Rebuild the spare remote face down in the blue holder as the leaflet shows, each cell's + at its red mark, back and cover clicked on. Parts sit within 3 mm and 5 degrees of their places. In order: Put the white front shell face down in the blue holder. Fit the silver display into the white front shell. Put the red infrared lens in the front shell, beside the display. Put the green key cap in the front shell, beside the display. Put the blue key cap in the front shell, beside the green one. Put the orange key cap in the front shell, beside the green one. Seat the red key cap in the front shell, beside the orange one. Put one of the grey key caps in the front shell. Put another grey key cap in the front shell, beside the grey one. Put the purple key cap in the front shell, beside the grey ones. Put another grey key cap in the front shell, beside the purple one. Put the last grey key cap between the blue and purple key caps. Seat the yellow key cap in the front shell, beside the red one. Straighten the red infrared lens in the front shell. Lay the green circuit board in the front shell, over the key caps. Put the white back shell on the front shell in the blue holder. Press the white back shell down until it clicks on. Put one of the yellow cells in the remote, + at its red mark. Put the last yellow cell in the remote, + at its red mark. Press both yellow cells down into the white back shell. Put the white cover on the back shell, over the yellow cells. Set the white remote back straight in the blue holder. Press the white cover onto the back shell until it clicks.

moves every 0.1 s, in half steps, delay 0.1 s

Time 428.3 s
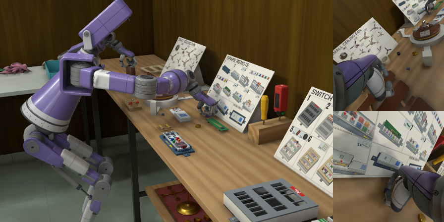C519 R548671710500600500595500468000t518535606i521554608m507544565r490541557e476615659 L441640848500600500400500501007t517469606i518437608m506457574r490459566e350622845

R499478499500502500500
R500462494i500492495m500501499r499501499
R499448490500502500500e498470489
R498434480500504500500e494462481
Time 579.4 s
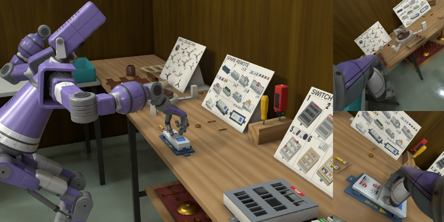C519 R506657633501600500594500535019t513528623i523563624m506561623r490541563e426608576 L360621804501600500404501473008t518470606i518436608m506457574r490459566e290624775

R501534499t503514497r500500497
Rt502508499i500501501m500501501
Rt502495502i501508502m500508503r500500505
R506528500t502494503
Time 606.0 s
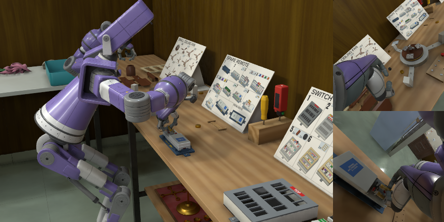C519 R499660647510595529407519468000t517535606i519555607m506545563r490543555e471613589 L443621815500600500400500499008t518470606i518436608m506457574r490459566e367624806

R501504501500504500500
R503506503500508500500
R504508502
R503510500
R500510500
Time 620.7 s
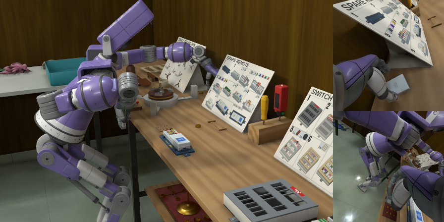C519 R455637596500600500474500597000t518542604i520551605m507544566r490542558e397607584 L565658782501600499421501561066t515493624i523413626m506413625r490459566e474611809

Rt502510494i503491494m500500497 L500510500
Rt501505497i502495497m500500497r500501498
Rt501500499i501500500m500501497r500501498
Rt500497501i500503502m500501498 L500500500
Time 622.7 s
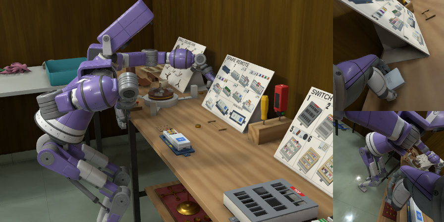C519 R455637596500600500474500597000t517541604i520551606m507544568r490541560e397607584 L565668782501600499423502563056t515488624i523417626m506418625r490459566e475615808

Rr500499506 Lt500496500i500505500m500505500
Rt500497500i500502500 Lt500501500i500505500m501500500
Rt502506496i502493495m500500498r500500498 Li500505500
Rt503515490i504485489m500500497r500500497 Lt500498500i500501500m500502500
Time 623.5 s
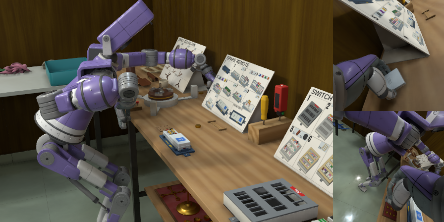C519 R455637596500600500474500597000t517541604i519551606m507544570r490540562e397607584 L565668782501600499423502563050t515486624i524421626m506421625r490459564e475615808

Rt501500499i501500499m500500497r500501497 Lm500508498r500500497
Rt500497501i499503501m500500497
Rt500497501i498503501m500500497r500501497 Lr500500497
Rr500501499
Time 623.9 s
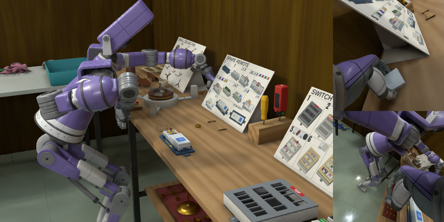C519 R455637596500600500474500597000t517539605i520553607m507544566r490541559e397607584 L565668782501600499423502563049t515486624i523422625m506422625r490459560e475615808

Rt501507496i501493496m500500501r500501501
Rt502516490i503485490m500500501r500500501 L500498500r500499497
Rt503519487i503482487m500500499r500500499 L500496500
Rt502514491i502487491m500500497r500501497 L499486499
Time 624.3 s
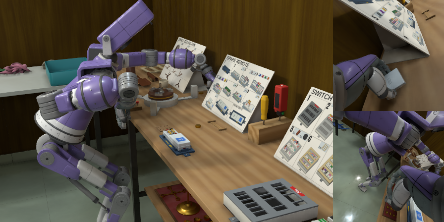C519 R455637596500600500474500597000t517541604i520551606m507544566r490542559e397607584 L565667782501600499423502563049t515486624i523422625m506422625r490459557e475615808

Rt502509494i502491494 L497474500r500499499
Rt502505497i502496497m500500497r500501498 L493456501
Rt501500500i501500500m500500497r500501498 L486442499
Rt500497501i500503501m500501498r500501498 L472430495
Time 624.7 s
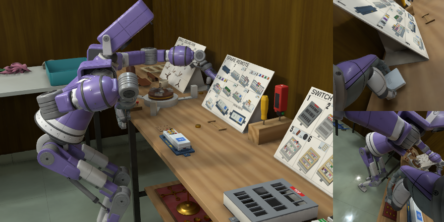C519 R455637596500600500474500597000t518541604i522551606m507544562r490543555e397607584 L564659782501600499423502563049t515486624i523422625m506422625r490458556e473612810

Rm500501501r500500501 L456426496
Rm500500504r500499503 L435432493e445468541
Rt501507496i501493496m500499505r500498505 L418444492499502501500e435470544
Rt503516490i503485490r500499503 L406458490
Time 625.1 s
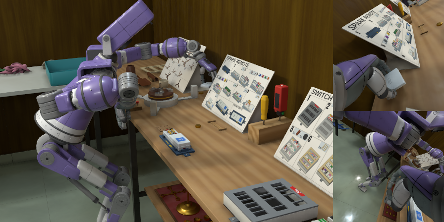C519 R455637596500600500474500597000t517540604i521552606m507544565r490542558e397607584 L551645781502600499423502564049t515486624i523422625m506422625r490458556e463605818

Rt503519487i503483487m499500500r500499500 L400468490
Rt503514491i502488491m500500497r500501497 L407474491
Rt503509494i503492494 L421480492499500501500
Rt502504497i502496497m500500497r500501498 L444486494
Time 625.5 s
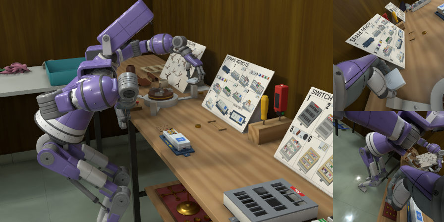C519 R455637596500600500474500597000t516541603i519551606m507544564r490543556e397607584 L533640779502600499423502564049t515486624i523422625m506422625r490458556e448604825

Rt501500500i501500500m500501497r500501498 L465492496
Rt501497502i500503502m500501498r500501498 L483496499
Rm500501501r500500501
Rt500498501m500500504r500499503 Lt499486499r500499500
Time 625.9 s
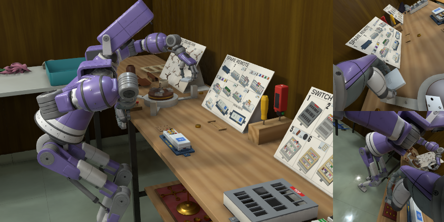C519 R455637596500600500474500597000t517539605i520553607m507545561r490544555e397607584 L528638779502600499423502564049t515486624i523422625m506422625r490458556e444604826

Rt501507495i501493495m500499505r500498504
Rt502516490i503485489
Rt503519487i504483486m500499500r500500501 B498498501
Rt503514491i503487491m500500497r500501497 B496494503
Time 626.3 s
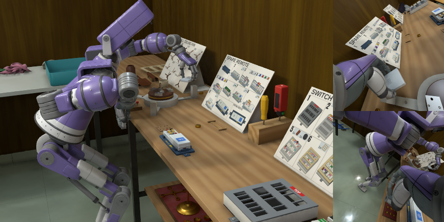C519 R455637596500600500474500597000t517541603i520551606m507544566r490542559e397607584 L528638779501600499423502564049t514486625i523422625m506422625r490457556e444604826

Rt502509495i502491495r500501497 B494490505
Rt502505497i502495497m500500497 B493486507
Rt501500500i501500500m500501497r500501498 Lt502486498 B491482509
R500500500t500497501i500503501m500501498 B489479510
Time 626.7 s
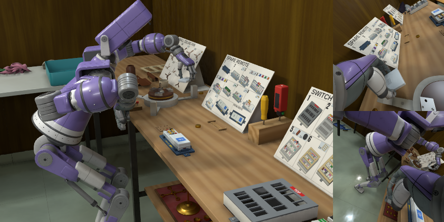C519 R455637591500600500472500596000t518541604i522551606m507544562r490543555e397607578 L524638775501600499422502562049t514486625i523422625m506422625r490457556e439604821

Rm500501501r500500501 B486475512
Rm500499504r500499503 B485472513
Rt501507496i501493496m500499505r500498505 B483468515
Rt503516490i503485489r500499503 B483466516
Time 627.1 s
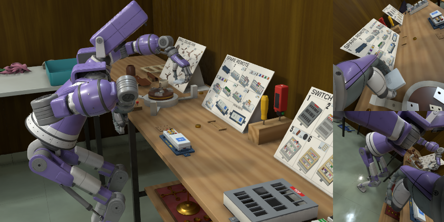C519 R454637581500600500469500595000t517540604i521552606m507544565r490542558e396607566 L516638768502600499420502559049t515486624i523422625m506422625r490457556e430604810

Rt503519487i503482487m500501500r500500501 B481464517
Rt503514491i502487491m500500497r500501497 B480463518
Rt502509495i502491495m500500497 B480462519
Rt502505497i502496497m500500497 B480460520
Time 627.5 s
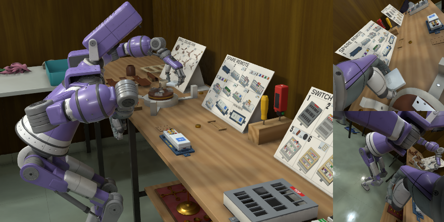C519 R454637568500600500464500593000t516541604i519551606m507544563r490543557e397607550 L506638757502600499417502555049t515486624i523422625m506422625r490457556e417604795

Rt501500500i501500500m500501497r500501498 B479459520
Rt501497501i500503501m500501498r500501498 B478459519
Rt500497501m500500502r500500501 B478460519
Rm500499504r500499503 B479461519
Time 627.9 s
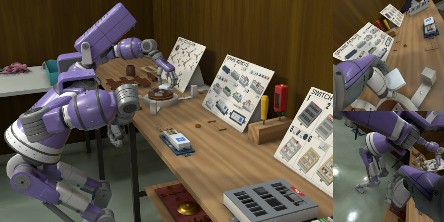C519 R454637553500600500458500591000t517539604i520553607m507545561r490543555e399607532 L495638745502600499414502550049t515486624i523422625m506422625r490457556e405604778

Rt501507496i501493496m500499505r500498504 B481462518
Rt503516490i503485490 B481463518
Rt503519487i503483487m500501500r501500500 B482466517
Rt503514491i502488491m500500497r500501497 B483468516
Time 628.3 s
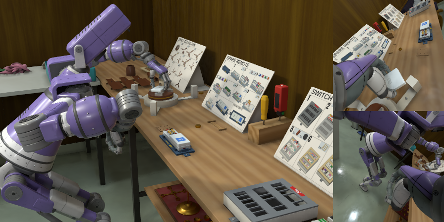C519 R456637540500600500454500589000t517541603i520551606m507544566r490542558e401607516 L487638734502600499411502546049t515486624i523422625m506422625r490457556e394604762

Rt502509494i502491494m500500497 B485471514
Rt502505497i502496497m500500497 B486474512
Rt501500500i501500500m500501497r500501498 B488477511
Rt501497501i500503501m500501498 B490481509
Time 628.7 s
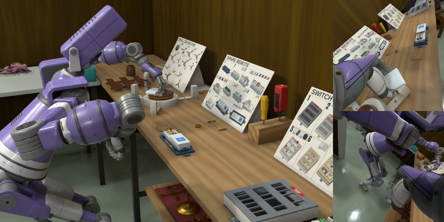C519 R457637530500600500450500587000t517541604i522551606m507545562r490543555e403607504 L481638725502600499409502542049t515486624i523422625m506422625r490457556e388604750

Rt500497501m500500502r500500501 B492485507
Rm500499504r500499503 B494489505
Rt501507496i501493496m500499505r500498505 B496493503
Rt503516490i503485490r500499503
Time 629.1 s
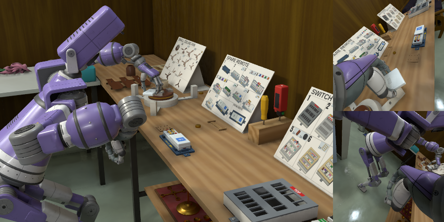C519 R457637526500600500449500586000t517539604i521552606m507544565r490542557e404607499 L478638721502600499409502541049t515486624i523422625m506422625r490457556e385604745

Rt503519487i503483487m499500500r500500501
Rt503514492i502488492m500500497r500501497
Rt502509495i502491495
Rt502505497i502495497m500500497
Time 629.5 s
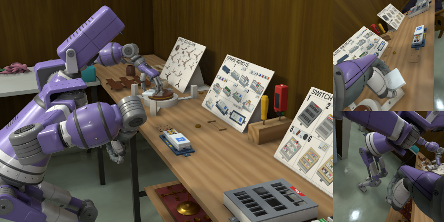C519 R457637526500600500449500586000t517541604i519551606m507544564r490543556e404607499 L478638721502600499409502541049t515486624i523422625m506422625r490457556e385604745

Rt501500500i501500500m500501497r500501498
Rt501497501i500503501m500501498
Rt500497501m500500502r500500501
Rm500499504r500499503
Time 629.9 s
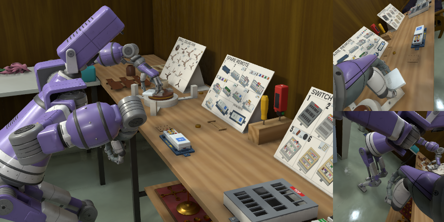C519 R457637526500600500449500586000t517539604i520553607m506545561r490543555e404607499 L478638721502600499409502541049t515486624i523422625m506422625r490457556e385604745

Rt501507496i501493496m500499505r500498504
Rt503516490i503485490
Rt503519487i503483487m500501500r500501500 L502500496500498500500
Rt502514491i501488491m500500497r500501497 L505502485500496500500
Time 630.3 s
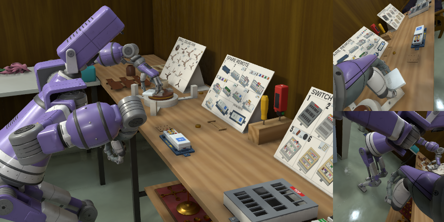C519 R457637526500600500449500586000t517541603i520551606m506544566r490542559e404607499 L478638721502600499409502540049t515486624i523422625m506422625r490457556e385604745

Rt502509495i502491495m500500497 L510504469500492500500
Rt502505497i502496497m500500497r500501498 L516506451500486500500
Rt501500500i501500500m500501497r500501498 L521508433500480500500
Rt501497501i500503501m500501498 L525510419500476500500
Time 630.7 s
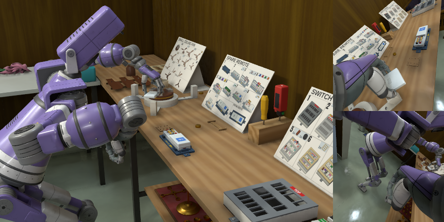C519 R457637526500600500449500586000t517541604i522551606m506545562r490543555e404607499 L481640712502600499405502531049t515486624i523422625m506422625r490457556e389604744

Rt500497501m500500502r500499501 L528512408500474500500
Rm500499504r500499503 L533512401500470500500e574488488
Rt501507496i501493496m500499505r500498505 L533512399500470500500e586482480
Rt503516490i503485490r500499503 L533512396500470500500
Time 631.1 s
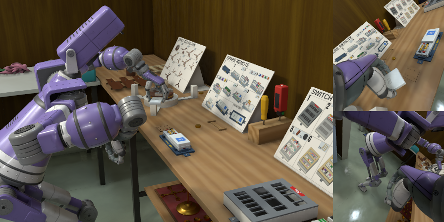C519 R457637526500600500449500586000t517539604i521552606m506544565r490542558e404607499 L487642692501600500401501512049t515486624i523422625m506422625r490457556e403602742

Rt503519487i503483487m500501500r500501500 L533512396500470500500
Rt503514491i502488491m500500497r500501497 L533514399500468500500
Rt502510495i502491495m500500497 L533512401499470499500
Rt502505497i502496497m500500497r500501498 L532514403499470499500e604490427
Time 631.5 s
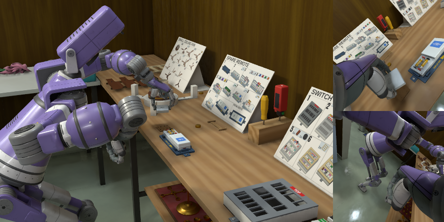C519 R457637526500600500449500586000t517541603i519551606m507544564r490543556e404607499 L494645671501600500400501490049t515486624i523422625m506422625r490457556e426601731

Rt501500500i501500500m500501497r500501498 L532518403500472500500e600490417
Rt501497501i500503501 L530526413501474499500e586502419
Rt500497501m500500501r500499501 L525532422500478500500e571512424
Rm500499504r500499503 L519534437500482500500e555516433
